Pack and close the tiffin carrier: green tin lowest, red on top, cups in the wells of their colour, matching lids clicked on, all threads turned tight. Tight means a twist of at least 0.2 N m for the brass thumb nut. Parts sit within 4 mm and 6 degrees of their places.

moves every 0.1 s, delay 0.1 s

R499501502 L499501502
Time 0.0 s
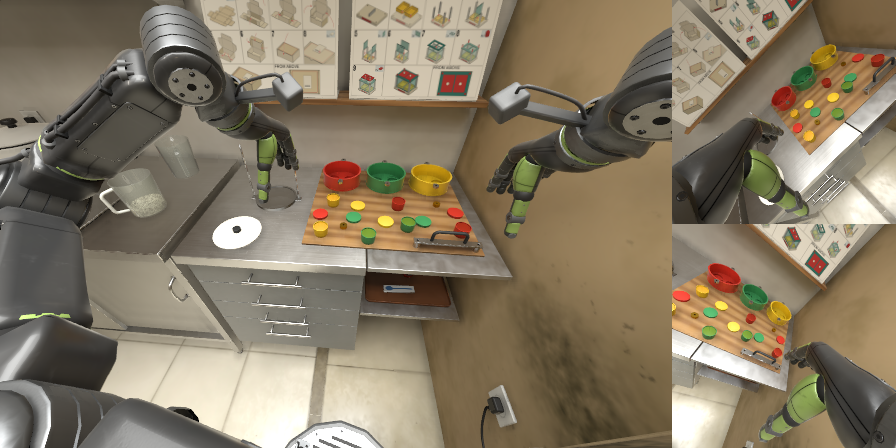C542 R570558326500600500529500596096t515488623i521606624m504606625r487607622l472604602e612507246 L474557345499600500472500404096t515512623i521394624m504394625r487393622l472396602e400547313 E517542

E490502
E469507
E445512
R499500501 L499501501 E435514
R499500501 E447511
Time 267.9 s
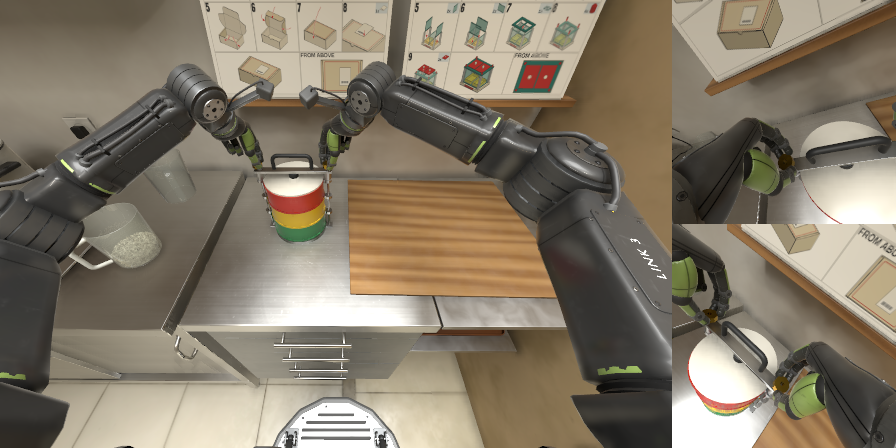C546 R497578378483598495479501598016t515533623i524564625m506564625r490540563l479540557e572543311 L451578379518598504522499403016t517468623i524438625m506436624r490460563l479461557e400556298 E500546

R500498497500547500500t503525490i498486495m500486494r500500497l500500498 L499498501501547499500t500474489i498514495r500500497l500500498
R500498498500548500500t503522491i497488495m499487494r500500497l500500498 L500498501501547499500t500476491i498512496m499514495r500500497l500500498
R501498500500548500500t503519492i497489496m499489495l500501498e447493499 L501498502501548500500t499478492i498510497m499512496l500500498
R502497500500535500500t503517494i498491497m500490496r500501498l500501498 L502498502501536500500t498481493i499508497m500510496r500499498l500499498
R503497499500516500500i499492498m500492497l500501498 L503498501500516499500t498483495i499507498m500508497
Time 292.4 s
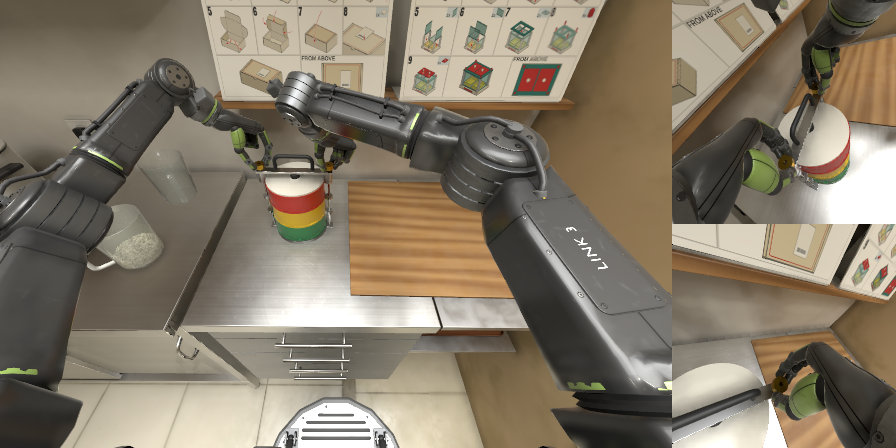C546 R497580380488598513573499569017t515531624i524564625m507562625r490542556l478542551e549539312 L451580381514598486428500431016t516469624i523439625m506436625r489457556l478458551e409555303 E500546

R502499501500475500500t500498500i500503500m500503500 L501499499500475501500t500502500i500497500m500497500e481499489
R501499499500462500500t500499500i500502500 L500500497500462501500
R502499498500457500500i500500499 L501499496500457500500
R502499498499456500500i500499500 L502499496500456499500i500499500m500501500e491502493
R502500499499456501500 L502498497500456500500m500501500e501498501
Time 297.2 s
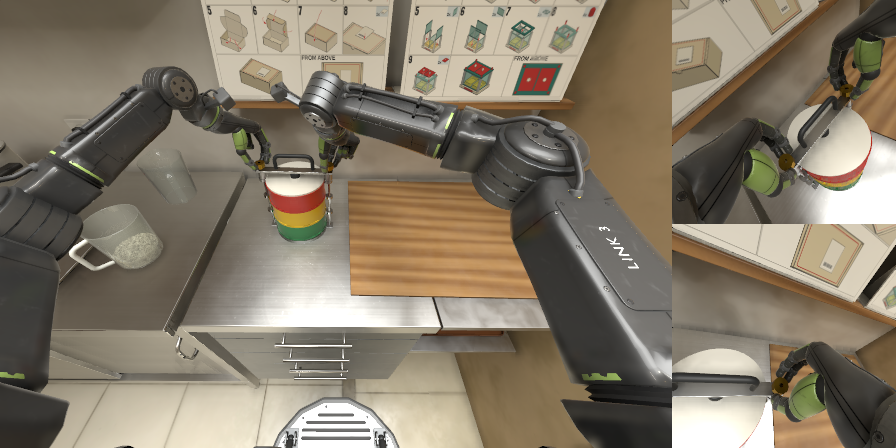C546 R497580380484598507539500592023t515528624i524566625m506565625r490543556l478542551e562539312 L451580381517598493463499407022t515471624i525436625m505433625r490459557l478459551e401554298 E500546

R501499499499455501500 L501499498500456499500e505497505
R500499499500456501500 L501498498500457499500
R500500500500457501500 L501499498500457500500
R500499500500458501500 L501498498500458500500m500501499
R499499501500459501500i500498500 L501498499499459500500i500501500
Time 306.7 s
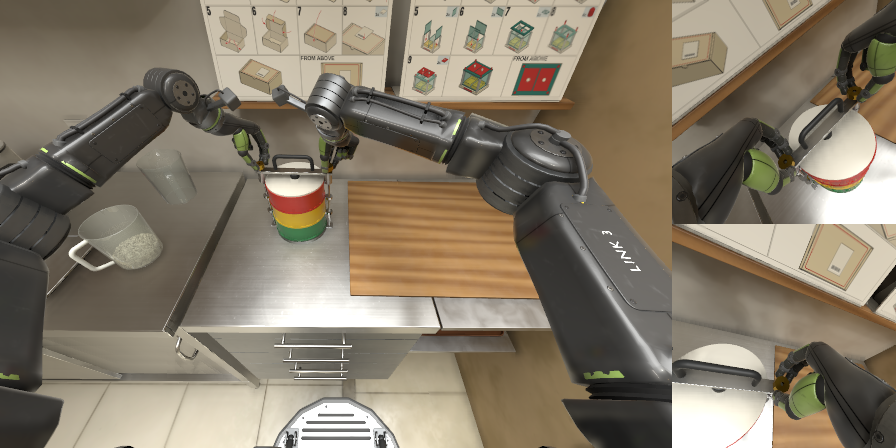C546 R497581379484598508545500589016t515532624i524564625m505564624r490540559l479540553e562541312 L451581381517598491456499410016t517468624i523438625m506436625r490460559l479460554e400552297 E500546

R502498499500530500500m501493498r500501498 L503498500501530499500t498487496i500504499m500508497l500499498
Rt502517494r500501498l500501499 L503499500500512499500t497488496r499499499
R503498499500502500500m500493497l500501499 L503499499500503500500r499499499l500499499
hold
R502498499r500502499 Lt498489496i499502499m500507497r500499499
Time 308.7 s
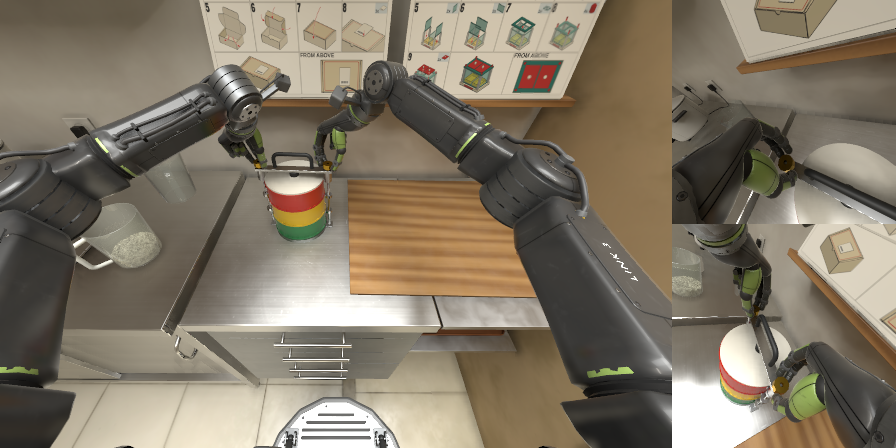C546 R496579380487598484426501567023t515527624i524566625m506565625r490542557l478542552e567549313 L451579382513598515574500433024t515473624i524436625m506433625r490459557l478459552e409547303 E500546

L500499498499498500500i500498500r500501506l501502505
Li500498501l501501503
Rt500504500i500496500m500501500r500499508l501498507 Lt500496500i500503501m500505500r500501506l501501505
R501499499500502499500t501508498i499497499m500497499r500500507 L501499499500502500500
R501499499500506499500t502521493i498491497m499490496r500501503l501500503 L501499499500506500500t500495499i499502499m500502499r500500502
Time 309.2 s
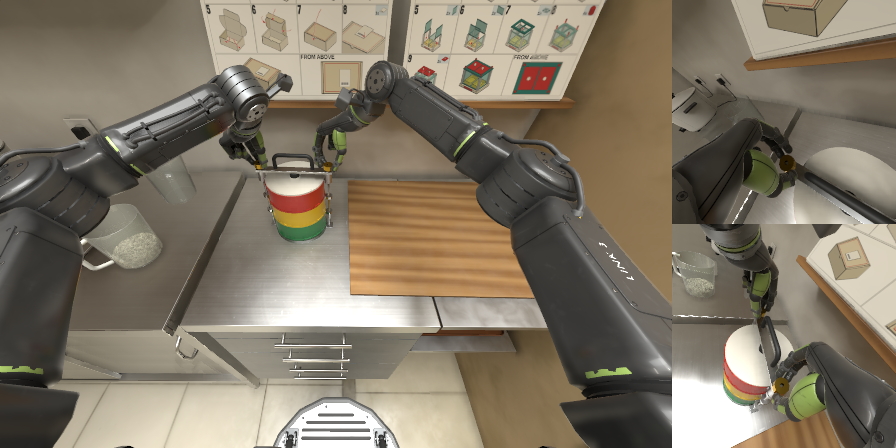C546 R496580379488598484424501565021t515529624i524564625m506566625r490540563l478539557e566549313 L451580382512598515577500436022t515472624i524435626m506435625r490460565l479461558e412547304 E500546

R501499497500519500500t503529488i498487495m499486494r500500497l501501497 L501500498500519500500t502483495i498506498m499506497r500499498l500500499
R502498496501534500500m499488495r500500497l501501497 L502500497500533500500t503472489i498511495m499512494r500500497l500500497
R502498496501541500500t504529488i498486495m500487495r500500497l501500498 L501499497500540500500t503470487i498514495m499515493r500500497l501500497
R501498496500542500500t504531486i497483494m500484494r500500497l500500498 L500499497500542500500t502472488r500500497l501499498e479507487
R501498496500543500500t505533484i497482493m500483492l500500498e490489501 L500499497500543500500i498514495r500500497l501499498e484502489
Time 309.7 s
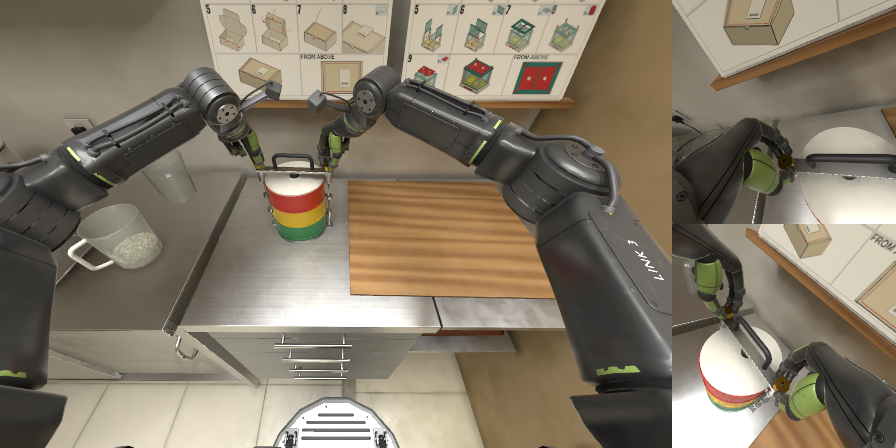C546 R497580379483598493466501594016t515533623i524564624m506564624r490540561l479540555e573546311 L451580381518598506535500406015t517467623i523438625m505436624r490460563l479460556e403550299 E500546

R500498496500544500500t504532485r500501497l500500498e478493503 L500499498500544500500t501474489r500500497l500500498
R500498497500545501500t504529487i497484494m500485493l500501498e469492503 L500499499500545500500t500476490i498512496m500513495r500500497l500500498
R500498498500545501500t503526489i497486495m500487494l500501498 L500499500500545499500t500478491i498511496m501512495l500500498
R501498499500545500500t503523491i498488496m499488496r499501498 L501498501500545499500t499480492i499510496r500499497l500499498
R501498500499543500500t503522492m499489496l500501499 L502498502500542500500t499481493i499510497m500511496l500499498
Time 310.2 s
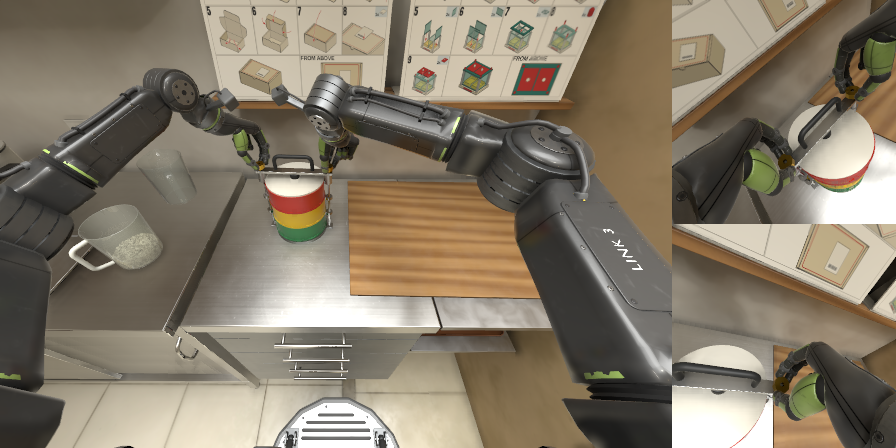C546 R497580379484598509547500588016t515532623i524563625m506563624r491541557l479541552e562540312 L451581381517598490454499411016t516468623i523438625m506436624r490460559l479460553e400553298 E500546

R502498500500527500500t503520492i498489496m500490496r499501499 L503498501501526500500i499509497m499510496
Rt503519493i498491497m500491496r500501499 L503498500501510500500r499499499l500499499
Rt503518494m500492497 L503498498500502500500t498484495i499506498m500508497
Rt503520493 Lt499482494i499507498m500509497r500498499
R502498498499500500500t502522492i498490497m500491496 Lt499487496i499505499m500507498
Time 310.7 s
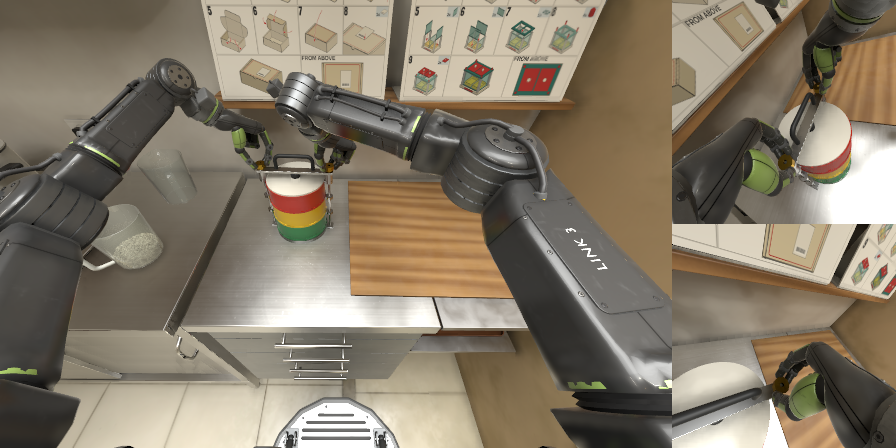C546 R497580379488598514573499569017t515531623i524563625m506563624r490543556l478542551e550540312 L452581381513598486428500431016t515468624i524438624m506436624r490458556l478458551e409553303 E500546

hold
Rt502525491i498487496m500488496 L503498498t499487496m500507497
L503498497
hold
Rt501518495i498492498m500492497r500501500l500500499 Lt501484495i499505498m500508497
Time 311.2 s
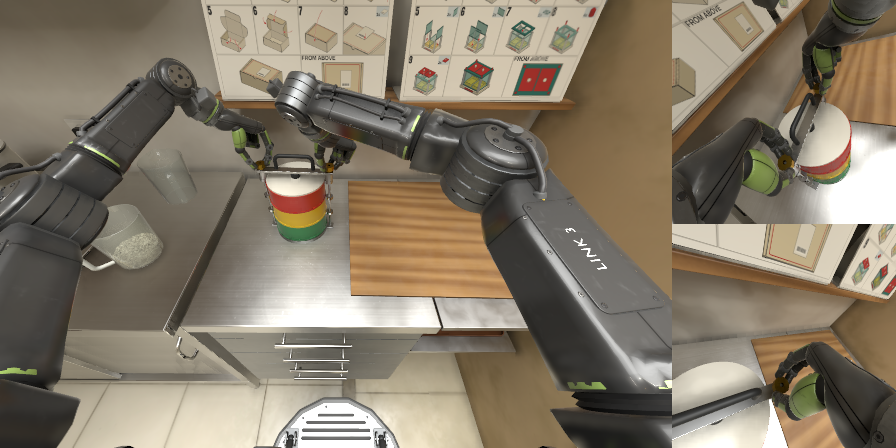C546 R497580379488598513573500569016t515531624i524562625m506562625r490543556l478542551e549540312 L452581381513598486428500431017t514469624i523439625m506435625r490457556l478458551e409553303 E500546

Rt501513496i498494498m500494497 Lt501482494i499506498m500509497
Rt501512497i498494498m500495498 Lt502479493i499507497m500511496
R502499499500499500500t500506498i499497499m500497499 L503498499500499500500t501489497i500504499m500505498
R503499499500496500500t500501500i500499500m500499500r500499500l500500501 L503498500500496500500t500501500i500499500m499500500
R503499499500485500500t500498500i501502500m500502500e517498500 L502498500500485500500t500502500i500497500m500498500
R502500499500469501500t500498500i501503500m500503500 L501499499500469500500t500501500m500498500e477498485
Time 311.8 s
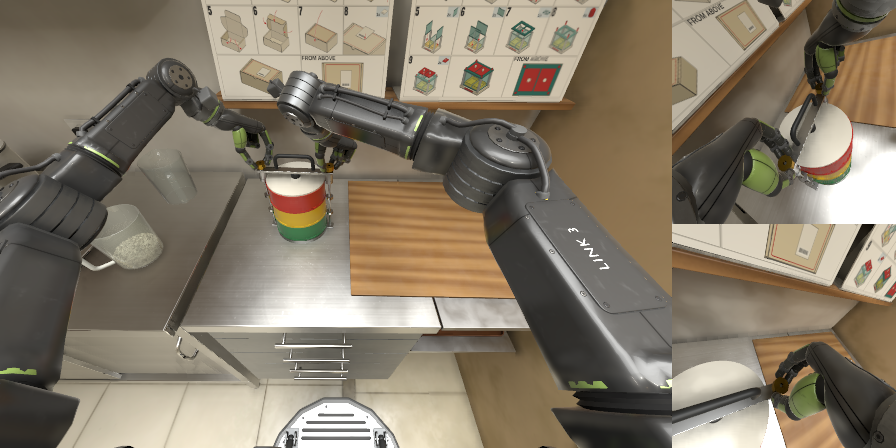C546 R497580379487598512569500573019t515529624i524564625m506563625r490543556l478542551e550540312 L452580381514598486432499427019t513471624i523439624m505435625r490457556l478458551e409553303 E500546

R502499498500459501500i500503500m500503500 L500499497500459500500
R502499498500456501500i500501500 L500499496500456500500
R501499499500455501500t500499500r500500501 L501499497500456500500e494497495
R501500500500455500500r500499502l501499502e524510497 L501499498500455499500
R500499500500456501500 L501499498500456499500
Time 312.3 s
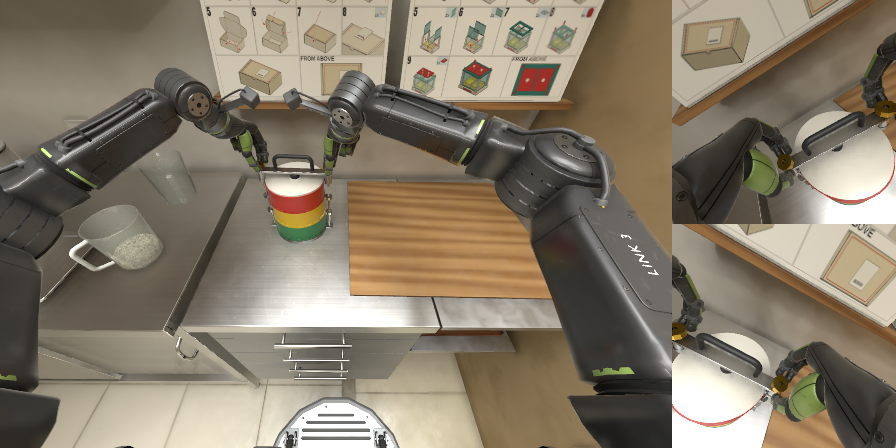C546 R497581379482598498498501600025t515527624i525567625m506566625r490542556l478542551e569543312 L452581381519598500502500400022t513471624i523436624m506432625r490457556l478458551e398551296 E500546

R500498500500457501500i499499500r500500502 L501498498500457500500
R500498501500458501500r500500501 L501498499500458500500m500502499
R499499501500459501500 L500498499500458500500
R499500500501469501500 L500498499500469500500
R499500499501486501500 L501498499500487501500
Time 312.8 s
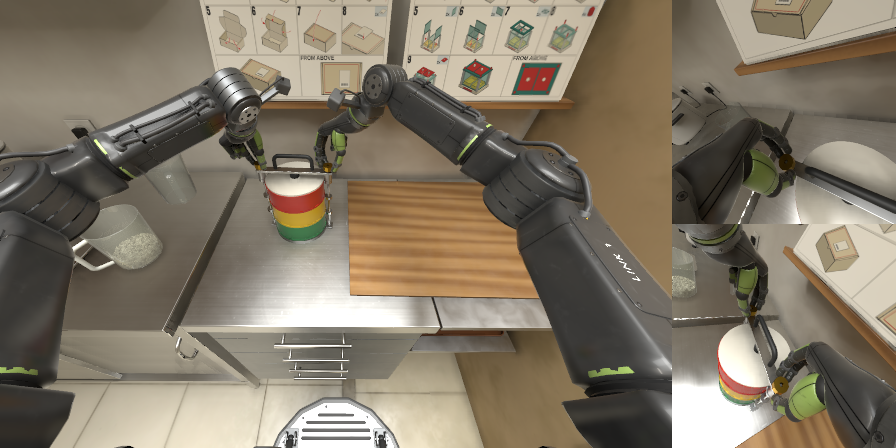C546 R496580380487598485428501570025t515527624i524567625m506567625r490542559l478541553e568549312 L451580382514598514573500431022t513471624i523436624m506433624r490457556l478458551e408548303 E500546

R500499498r500500502l500500502
Rm501500500r500500504 Lm500501500
Rl501498503
Rr499500503l501498503
Rl500499504
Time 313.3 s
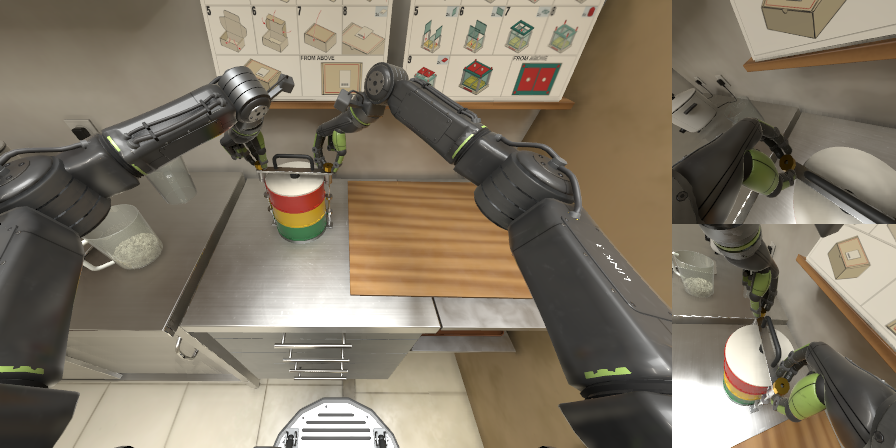C546 R496580380488598484424501565025t515527624i524566625m506567625r490542562l479539556e566550313 L451580382512598515577501436021t513471624i523436624m506434624r490457556l478458551e412547305 E500546

R502499500r500500502 L500500499
Ri500501500l500500502
Rr500499501 L500500499
Rr500499501
L500499499500499500500
Rt500502500i500497500m500498500 L500499499500500500500t502501500i500502501m501503501r500503510l501503509
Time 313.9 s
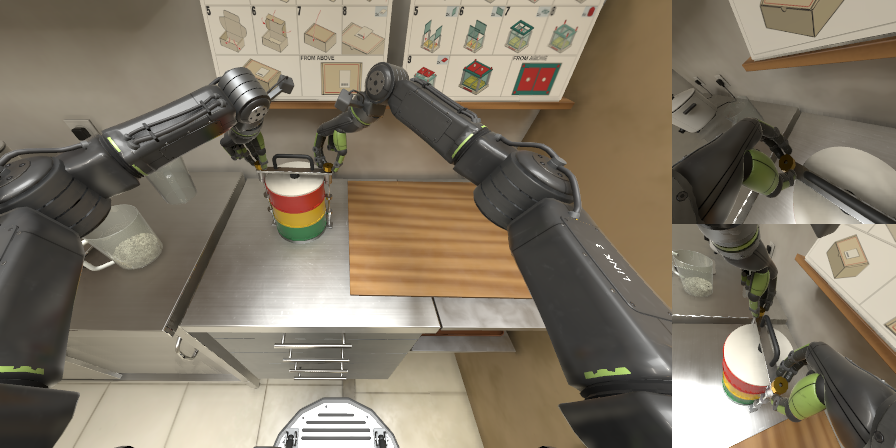C546 R497580380488598484424501565025t515527624i524567625m507567625r490541565l478539560e565550313 L451580382512598515576500436021t513472624i523436624m506434624r490457556l478458551e412547304 E500546

R500499498500502500500t501512497i499494498m499495498r500500499l501500499 L501499499500502500500
R500499498500507500500t500504500i500496500m500496500r500500501l501500500e505495499 L501499499500508500500t502491498i500501500m500502499l500502506
R501498497500521500500t501515496i499493498m500494498r500500499l500501499 L501499498500521500500t503474491i499508496m499509495r500499500l500500499
R502498495500534499500t504531488i498485495m500488495r500500497l500500498 L501499497500534499500t504462483i498515493m499516491r500500497e475503486
R502499495500540500500t506537482i497481493m499484492l501500497 L500498497500540499500t503466484l501499497
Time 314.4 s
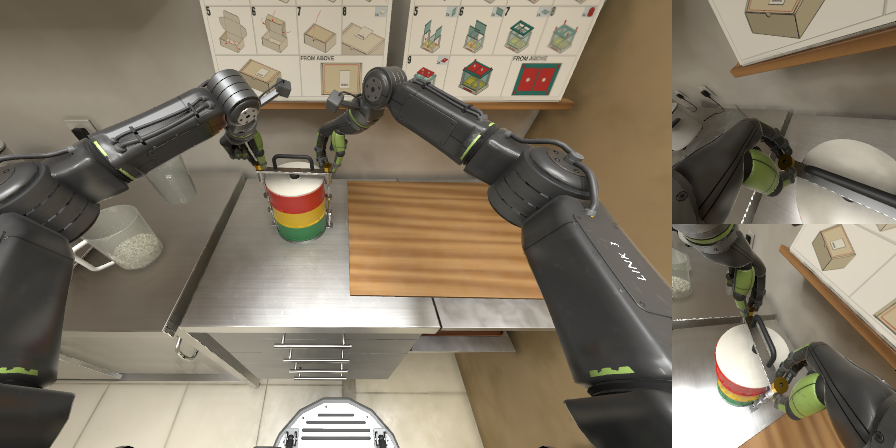C546 R497581380485598487440501580017t514531624i524564625m506563625r490541565l479539559e569548312 L451581382515598511560500420016t516468623i523438624m506436624r490460564l479461558e408548303 E500546

R500499495500542500500t506531486i497482493m499486493r500500497l501501497e502491498 L500498497500542500500t503465484i497516494m500518492r500500497l501499497
R500498496500543500500t506526489i497484494m499487494r500500497l501501497 L500498498501543500500t502467484i497516494r500500497e485505489
R499498496500543500500t506522491i497487495m499489495 L500498498501543499500t502470486i498515495m499517493r500500497l500500498
R499498497500543500500t506518493i498489496m500492496r500500497l500500498 L500498499500543500500t501473489i498513496m499514495r500500497l500500498
R499498498500544500500t505515495i498491497m500493497l500500498e461489503 L501498500500543500500t500477491i498512496m499512495l500500498
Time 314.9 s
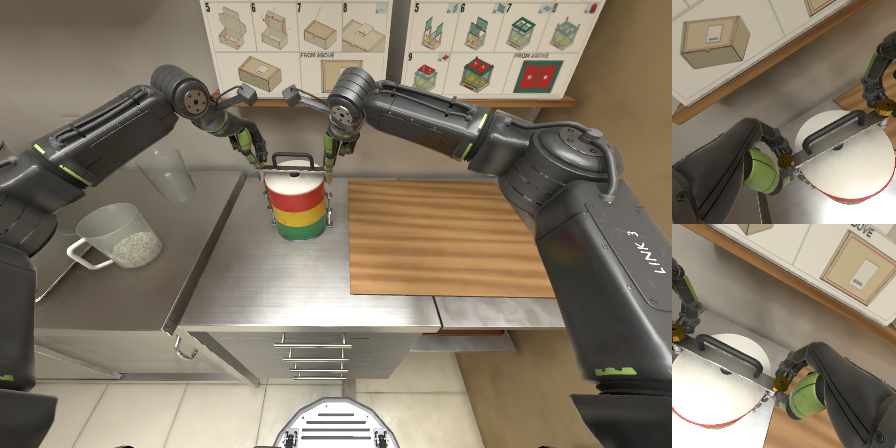C546 R497579379482598502516501599016t513533623i524565625m506563624r490540560l479540554e569540311 L451580381519598497485499401015t516466623i524438624m506435625r491460560l479460554e398549296 E500546

R500498499500544500500t505514495i498490497m500494498r500501497l500500498 L502498501500543500500t500480492i498510496m500511496r500499498l500499498
R500498500500542500500t505515495l500501498 L502498502501541500500t499483494i499508497m500509497
R501498499500527500500t505517494 L503498501501528499500t499484495i499507498m500510497r499499499l500499499
R502498498500510500500t506521492i498488496m500491496r499501499 Lt499483494r499499499l500499499
Rt506524491i498486495m500490495l500501499 L503498498
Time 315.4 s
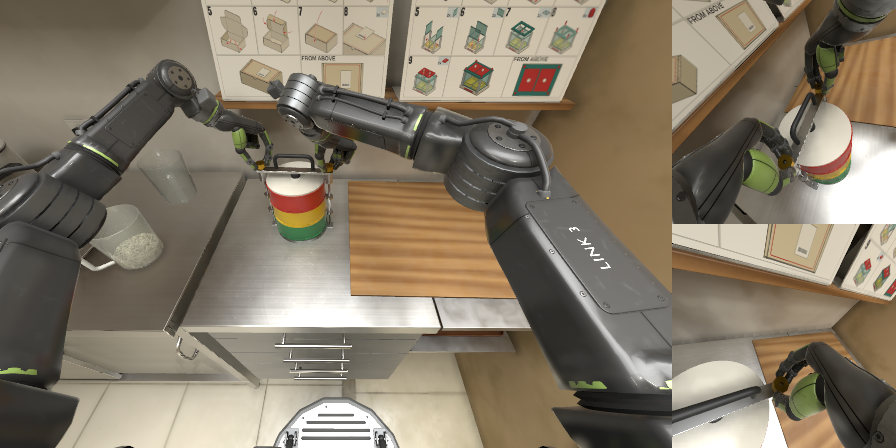C546 R497581379488598514572499569017t514532623i524564625m506563624r490541557l478541552e550539312 L452581382514598486428500431016t516468624i523438624m505436625r490459557l478459552e409552303 E500546

Rt506525490r500501499 Li499506498m501508496r500499499
R501498499499500500500t504521492i498487496m499491496 Lt499486495i500505498m501507497
R501498500499497500500t502508498i499495499m500497499 L502498500500498500500t500495498i500502499m500503499
R502498501500493500500t500499500i500501500m500501500r500499501l500499501 L502498501500493500500t500501500i500499500m499500500r500501500
R502498501500480500500t500498500i500502500m500502500e521499500 L501498500500479500500t500502500i499497500m499497500
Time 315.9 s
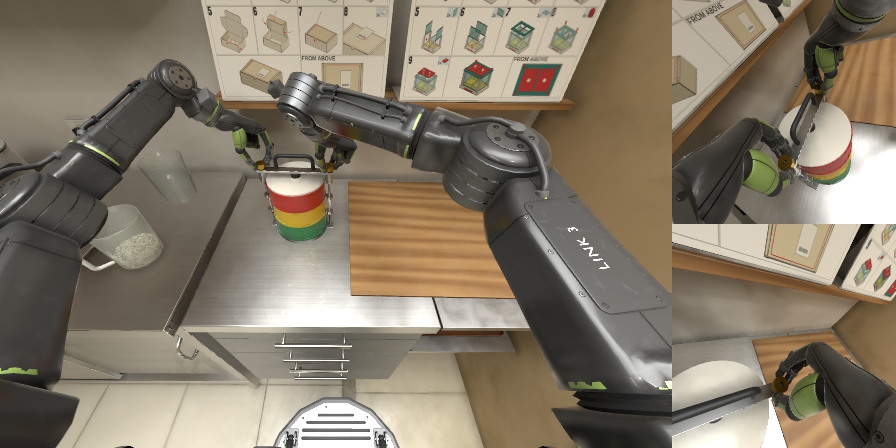C546 R497580380487598513570500571018t514531624i524565625m506562624r490542556l478542551e550539312 L452581382514598486430500429018t515470624i523439624m506436625r490458556l478458551e409552303 E500546

R501499500500465501500m500502500 L499499498500466501500
R501499498500458501500 L500499496500459500500i500499500
R502499498500457500500i500499500e535508499 L501499496500457500500m500501500
R502499499500457500500i500499500 L501499497500457500500t501500500m500501500
R501500499499457501500 L501499498500457500500
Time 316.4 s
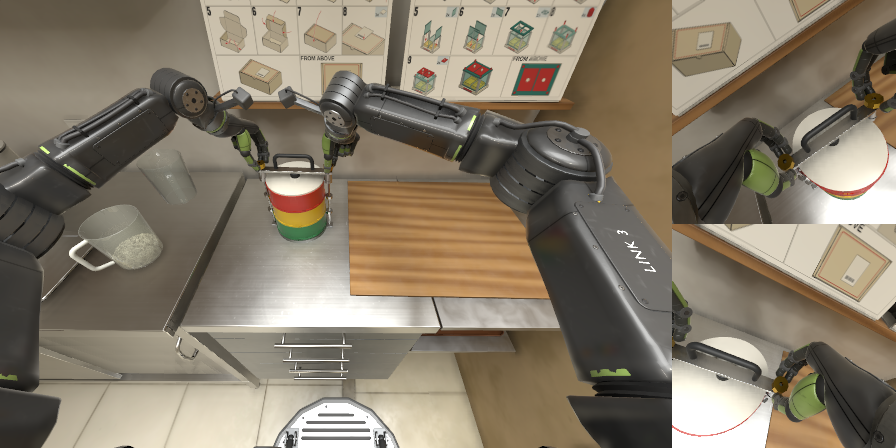C546 R497580380483598501510500599022t514529624i524566625m506565624r490541557l478541552e566540312 L451581382518598498490499400022t515471624i523436624m505433625r490459556l478458551e399551297 E500546

R501500499499457501500 L501499498500457499500i500501500
R501500500500458501500 L501498498500457500500
R499500500500458501500i499498499m501499500 L501498499500458500500
R498499500500460500500i499498499 L500498499500460500500
R499499500501473500500 L500498499500473500500
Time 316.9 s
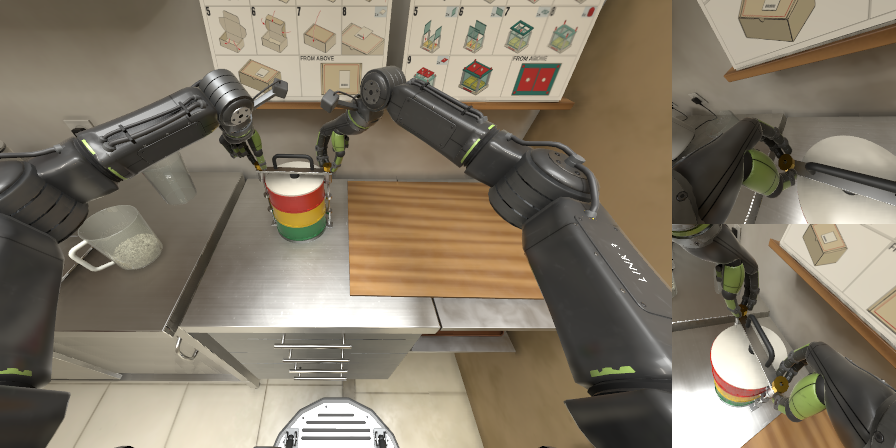C546 R497580380486598486436502577021t514529624i524566625m507565624r490541557l478541552e570548312 L451581382515598513565500424022t516472624i523436624m505434625r490459556l478458551e406547301 E500546

R500499499501489501500 L500498499500489500500
R501499498
Lt500499500
Rt500502500i501500501m499499500
L501499499
R500499498
R500499497t501502499m500499499
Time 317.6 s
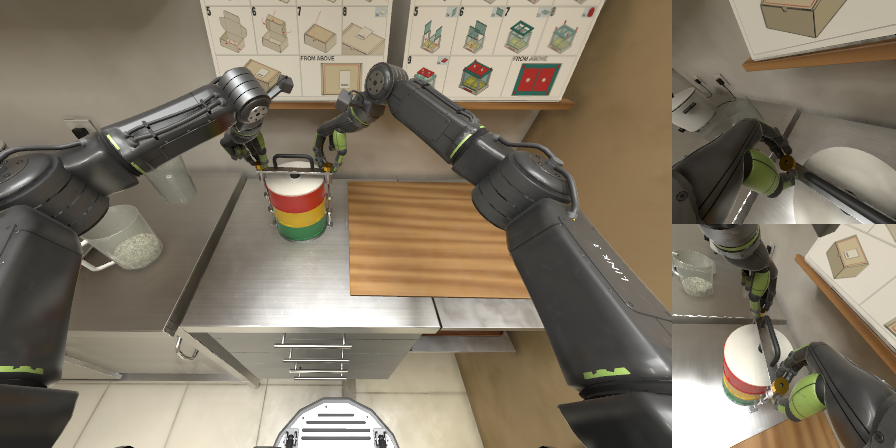C546 R497580380488598485424501565021t514529624i524566625m506564624r490541557l478541552e565550313 L451580382512598515577500436022t516472624i523436624m505434625r490459556l478458551e412546304 E500546

Lt500499500
hold
hold
R500499498500502500500t501498501i499497500m500502501r500499507l501499506 L501499498500502500500t499500500i501500501m501502500r500501507l501502507
R501499498500506500500t501507499i499495499m500498500r500499508l501498507 L501499499500507500500t500495499i500499500m501501499r500501509l501503508
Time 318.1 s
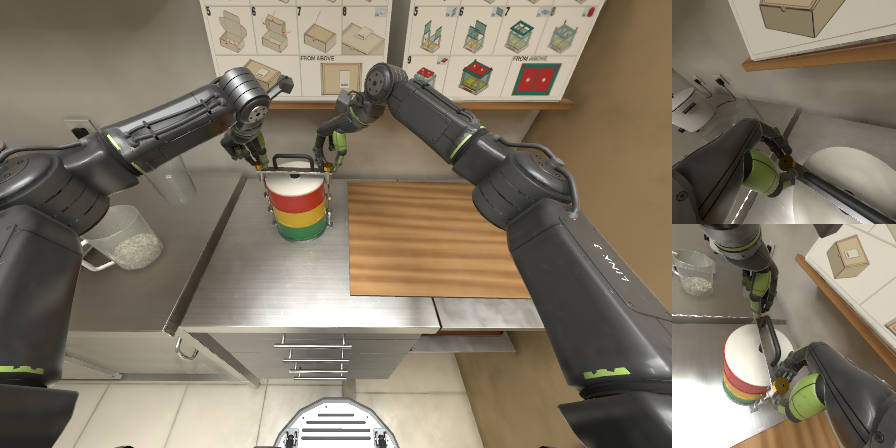C546 R496581380488598485424501565021t514529623i524565625m506564624r490541557l478541552e565550313 L451581382512598515576500436021t515472624i523436624m505434625r490459557l478458551e412546304 E500546

R502499497500520499500t502515496i499492497m500494498r500500503l501500503e514494499 L500499498500520500500t501481494i499507498m500508497r500500506l500501505e487500493
R503499496500533499500t502521493i499490496m500491496r500501497l501501498 L501499497500533500500t504467486i498515495m499515494r500499499l500500499
R502499495501539500500t503525491i498487496m499489496r500500497 L500499496500539500500t505461480i498518493m499519491r500500497
R501498495500542500500t504526489i497484494m499486494r500500497l500500498 L499499497500542500500t503464481r500500497l501499498
R501498496500543500500t504529487i496482494m499484493r500500497l500500498 L499499498500543500500t502466483i497518493m500520491r500500497l501499498
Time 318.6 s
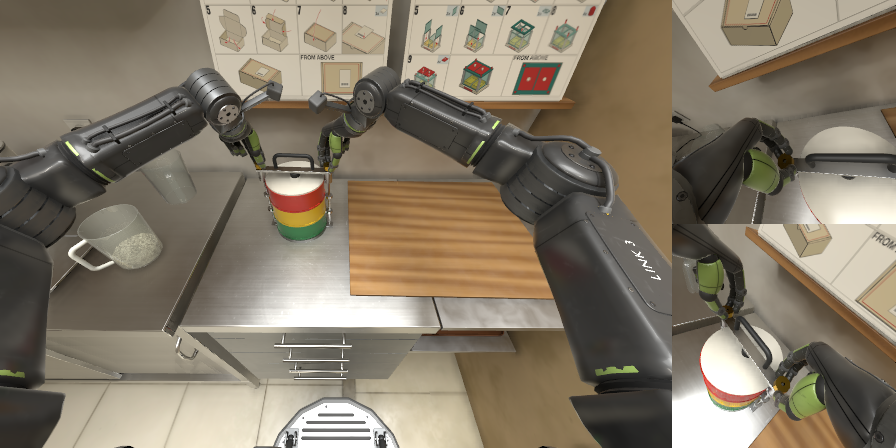C546 R497580379483598493466501594016t514533623i525564625m506565624r490541560l479540555e573546311 L452581382518598506535499406014t518466623i524438624m505435624r490460562l479460556e403547299 E500546

R500498497500544500500t504530486i496481493m500483492l500500498 L498498498500543500500t500470485i496516494m501518492l500499498e491507493
R500498497500544500500r500501498l500501498 L499498499500543499500t498473488i497512495m501515494r500499497l500500498
R501498497500543500500t503527488i497483494m501485494l500501498 L499498500500543499500t497477491i497510497m501513496l500500498
R501498498500543500500t503524490i497484495m500487495r499501499 L501498501501544499500t496481493i498508497m500511497r500499498l500499498
R502498500500542500500t502521492i498487496m500489496r499501499l500501499 L502498502501542500500t496484494i498507498m500509497r499499498l500499498
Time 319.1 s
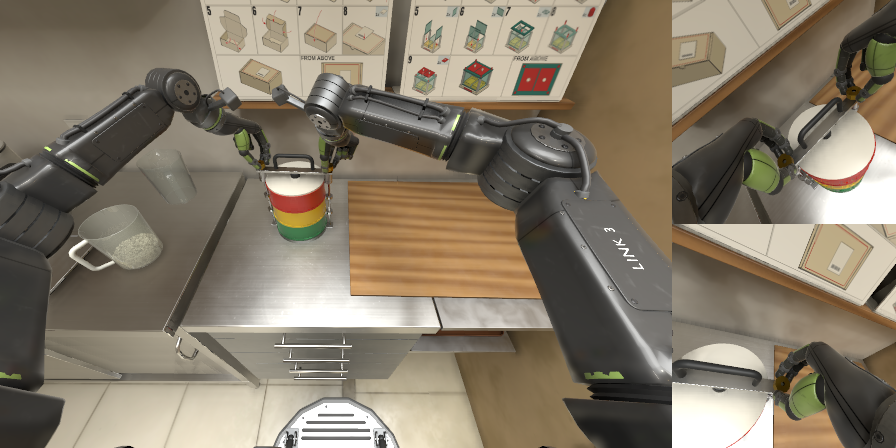C546 R497581379484598508546501589016t515533623i524564625m506564624r490541557l478541552e562539312 L451581381517598490455499411014t518466623i524439624m506435624r490459558l479459553e401552298 E500546

R503498500500529500500t502518493i498489496m500491496 L502498501500529500500t496487495i498505498m500508497
R503498499500512500500t501517494i498491497m500492497r500501499 L502498500500512500500t496489497i498504499m501507498r500499499
Rt501515495i498492497m500493497 Lt496488496m501509497r500499499
Rt502516494 L502498498t497485495i499506498m501510497
Rt502519494i498491497m500493497 Lt498486495i499505498m500509497
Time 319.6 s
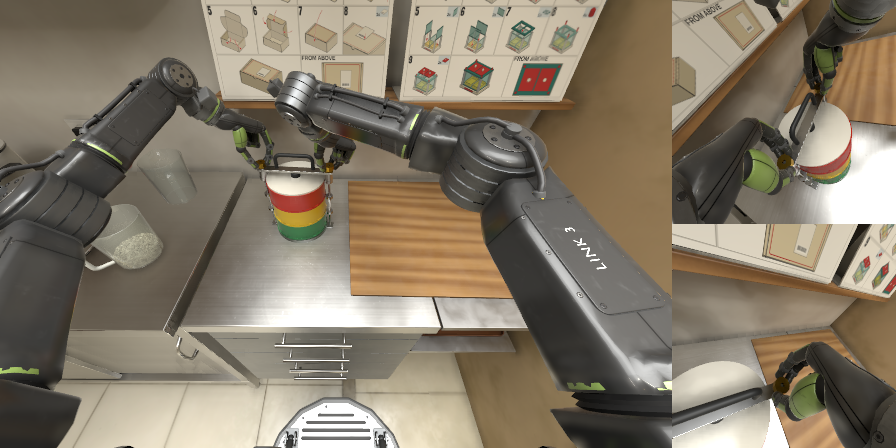C546 R497580380487598513573500568017t515531623i524563625m505563624r490543556l478542551e549539312 L452581382513598486428499431016t515467624i523439625m506435625r490457556l478458551e410552303 E500546

Rt501517494 Lt498492498i499502499m500506498
R503498499500497500500t500507498i499496499m500497499 L501499500500498500500t500497499i499501500m500503499
R503498500500494500500t500499500i500501500m500501500 L501499502500494500500t500501500i500499500m500499500
R503498499500481500500t500498500i500502500m500502500 L501499501500481500500t500502500i500497500m500497500
R502499498500466500500e537501501 L500499499500466500500e475499485
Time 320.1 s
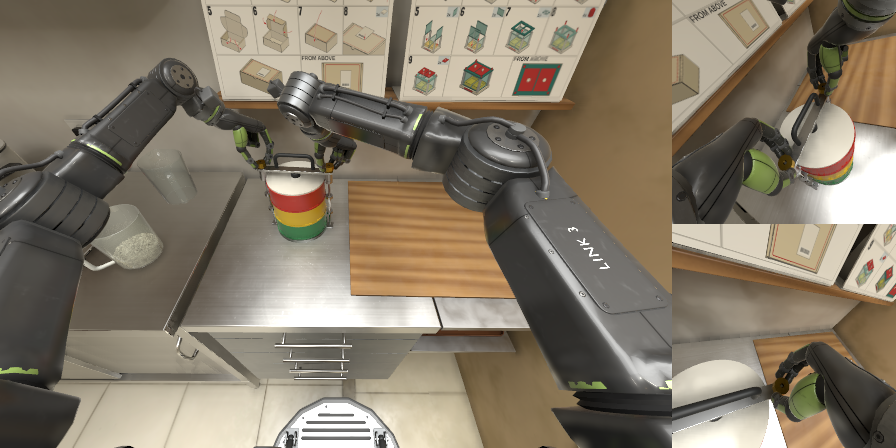C546 R497580380487598512568500573020t515529624i524564625m505564624r490543556l478542551e550539312 L452581383514598487434499425020t515471624i523438625m506434625r490457556l478458551e410552303 E500546

R502499498500458501500 L500500497500459500500m500500499
R501499498500456501500 L502499496500458499500m500502500
R501499499500455501500m500499500 L503499497500458499500
R501499500500455501500e523509498 L502498498500457500500
R501499500500455501500 L501498498500457500500
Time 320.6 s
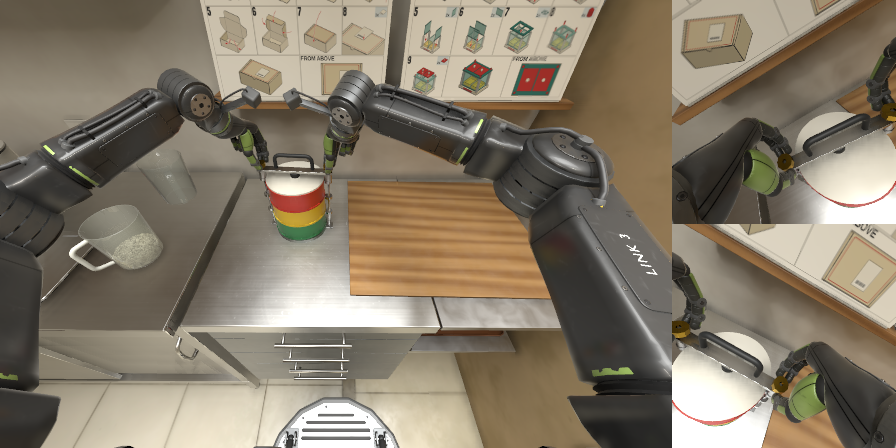C546 R497581380482598498498502600022t515528623i524566625m505565624r490543556l478542551e569543312 L452581383519598500505500400022t515471624i523435625m506433625r490457556l478458551e399550297 E500546

R500498499501456501500 L501498498500457500500
R499499500501458502500 L501498499500459500500
R499499501500460501500 L501498499500460500500
R499499500500470501500 L501498499500470500500
R499499499501486501500
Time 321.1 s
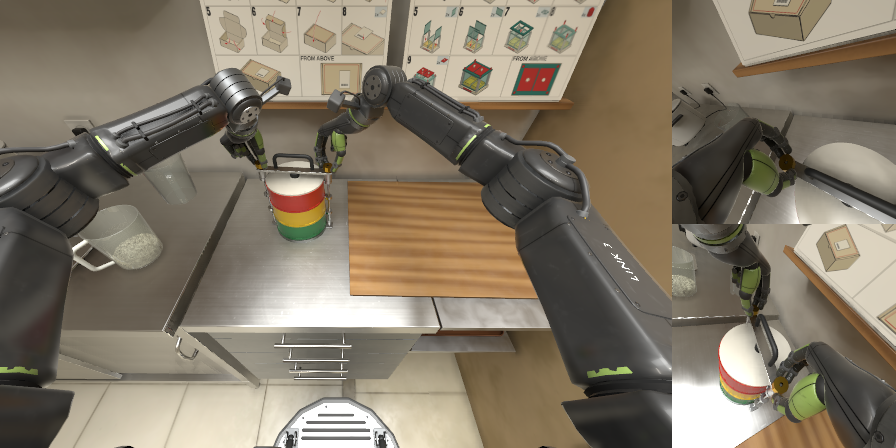C546 R496581380488598485428502569022t515528623i524566625m505564624r490543556l478542551e567549313 L451580383513598515572500431022t515471624i523435625m506434625r490457556l478458551e409546303 E500546

L500499498499497500500
hold
hold
Lt500499499
Rt500503501i500497500m501498501r500498510l501497509 Lt500501500i500503501m500504500r500502510l501502509
R501499498500503500500t500498501i500499500m501501501 L501499499500502500500
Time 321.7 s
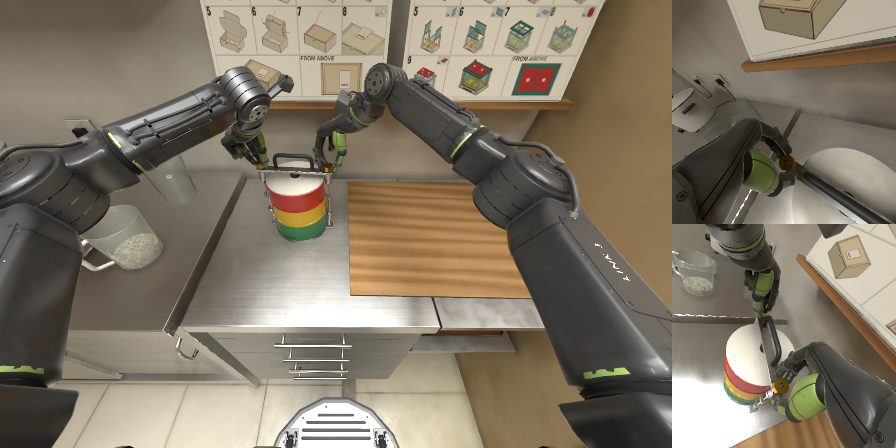C546 R496581380488598485424501564022t515528624i524565625m505564624r490543556l478542551e565549313 L451580383512598515577500436022t515471624i523435625m506434625r490457556l478458551e412546305 E500546

R501499497500508500500t501515496i499493498m500495498r500499506l501499505 L501499499500508500500t501492498i500502499m500503498l500501506
R502499496500521500500t504531487i498486495m500487494r500500498l500501498e516494498 L501500498500522500500t503475492i499508496m500510495r500500499l500500499
R502498495500534500500t505536483i497482493m499484492l501500497e522487495 L501500497500534500500t504463484i498515494m499516492
R502498494500540500500t505532485m499485493r500500497l500500498e513487497 L500499497500539500500t503465483i498515494m499517492r500500497l501500497
R501498495500542500500t505531486i497481493m499483493r500500497l500500498e501495499 L500499498500542500500t502467484r500500497
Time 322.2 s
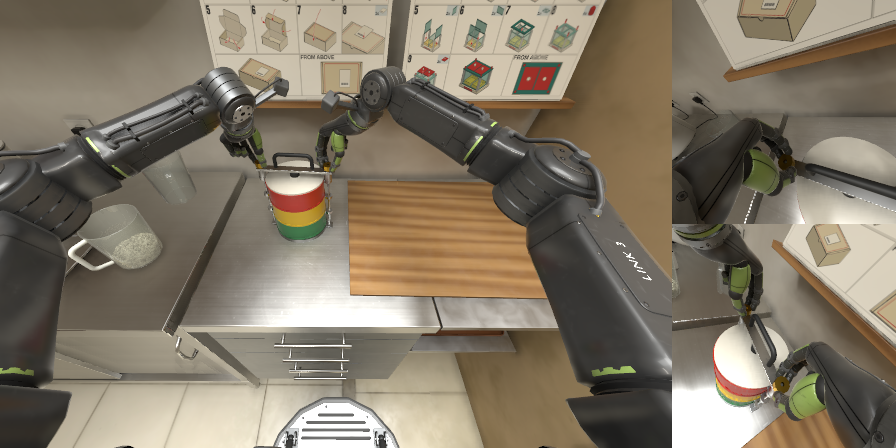C546 R497581379485598489447501585016t514532623i524563625m506563624r490541563l479540557e572546312 L451581383516598510554500416015t517467623i524438624m506436624r490460563l479461558e406547301 E500546

R500498496500543500500t504529487m501484493l500500498e487498502 L499499498500543500500t501470486i498514495m500516493l501499498e484504489
R500497496500543500500t504527489i498483494m501486494r500501497l501501498 L499499498500543500500t500474488i498513495m500515493r500500497l500500498
R499497497500543500500t503523491i497487495m501489495r500501497l501501498 L500499499500543499500t500477490i498511496m500512495l500500498
R499497498500543500500t503519493i497489496m500490496l500501498 L500499500500543499500t499480492i498509497m500511496r500499497l500500498
R500497498500543500500t503517495i497490497m500492497r500501498l500500498 L501498500501542500500t499482493i498508497l500499498
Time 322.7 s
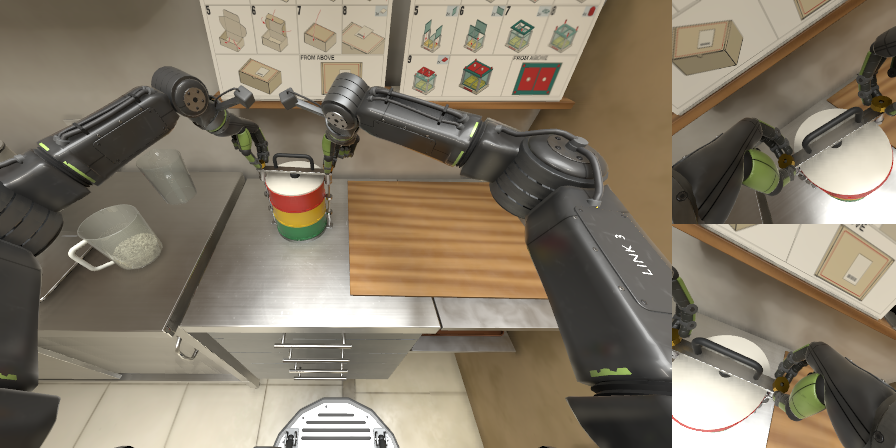C546 R497581379482598503516500599016t514532623i525562625m506563624r490541559l479540554e566543312 L451581382518598496485499401015t517467623i524438624m506436624r490460560l479460555e400550297 E500546

R501498499499541500500t503514496i498491498m500493498l500501498 L502498501501540500500t498483494i498507498m500510496r500499498l500499498
R501497499499528499500t503514496l500501499e464496497 L503498501500527500500t498483494
R501498499500512499500i499492498r499501499 L503498500500511500500t498481493i499508497r499499499l500499499
Rt504514496i499493497m500494497 Lt499479492i499508497m500511496l500499499
Rm500495498 Lt499480492r500499499
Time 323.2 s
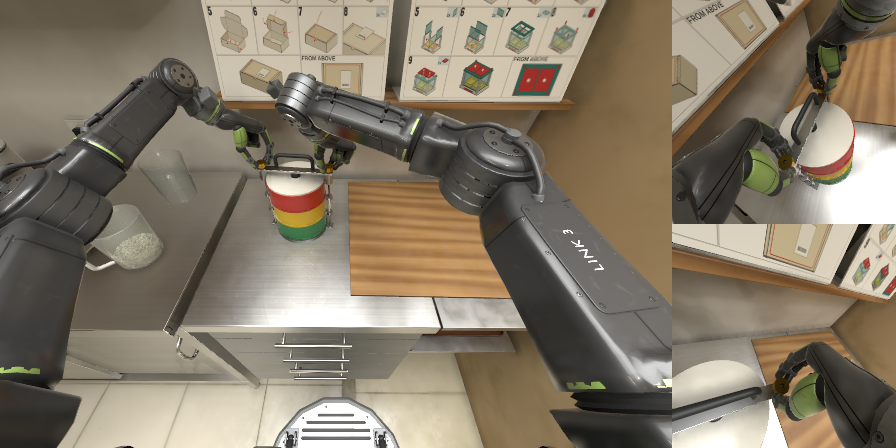C546 R497581379488598513572500569017t514530624i524562625m506563625r490542557l478542551e549541312 L452581383513598486428499430016t516468624i523438624m506436624r490459557l478459552e411551304 E500546

L502498498500500500500t499483494i499506498m500509497r500499499
Rt503517495i498491497m499493497 Lt500479492i499508497m499511495
R502497499t504520493i498490496m499491496 Lt500483494i499505498m500509496
Rt504521493i498489496
Rm500491496 Lt500482493i499506498m500510496
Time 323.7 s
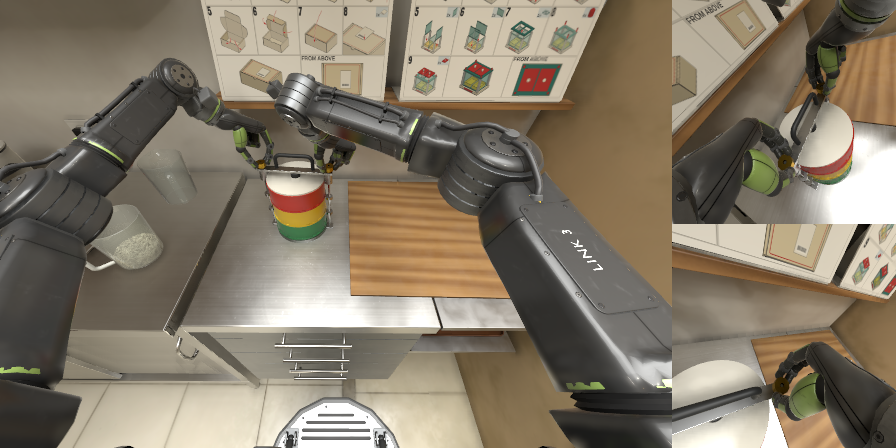C546 R497581379488598513573500569017t515530624i524562625m506562624r490543556l478542551e549541312 L452581383513598486428499430016t515468623i523438624m506436624r490457556l478458551e411551304 E500546

R502497499t504522492i498489496 Lt500481493
Lt500480493i499507498
Lt501476490i499509497m499513495
Lt500479492i499508498m500511496
Rt503519494i498490497m500492497 Lm500511496
R502497499500498500500t501509498i499495499m500496499 L502498500500498500500t500491497i500503499m500505498
R502497500500495500500t500499500i500501500m500501500 L502499501500495500500t500501500i500499500m499500500
